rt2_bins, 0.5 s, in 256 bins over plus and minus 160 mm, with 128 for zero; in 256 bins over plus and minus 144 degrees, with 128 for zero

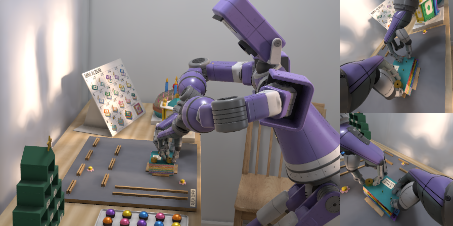R 435 17 77, -10 32 -94, 95 31 0, 14, tips 15 33 124, 23 61 125, 6 62 125, -10 41 66. L 422 112 78, 0 0 -100, -72 69 0, 22, tips 16 -28 124, 23 -64 126, 7 -65 125, -10 -43 56. Base. Camera 365 1854 763, 4 -96 -28, -100 -5 6

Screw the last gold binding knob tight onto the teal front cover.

0 128 128 128 128 128 128 213 128 128 128 128 128 128 127 128 128 128 128 128 128 127 128 128 128 127 214 127 129 128 128 131 128 128 135 128 128 130 136 128 128 128
